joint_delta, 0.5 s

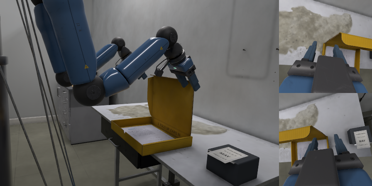R joints 2 8 123 6 -91 1, 569 -208 1000, 64 8 -77, 2 -100 -8, 56. L joints 1 8 121 6 -90 1, 574 200 998, 63 -9 -77, -4 -100 9, 57. Torso joints 684. Base. Camera -4 -827 1087, 48 86 -15, 88 -48 4

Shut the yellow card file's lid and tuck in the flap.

R596606324647475446500 L595609320646474443500 B500500500
